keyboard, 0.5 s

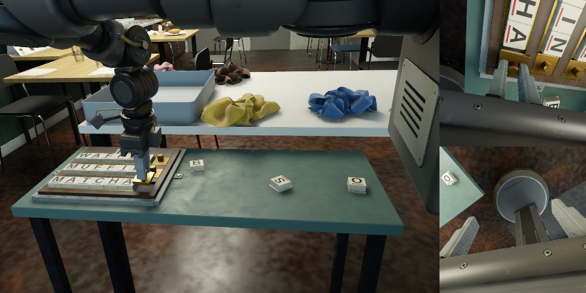R 493 107 510, 0 100 0, 87 0 -49, 110. L -195 374 689, -8 99 12, 14 -11 98, 17. Base. Camera 437, -2 42 91, 100 5 0

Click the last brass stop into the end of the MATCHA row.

L> a1 f14 s1 x17
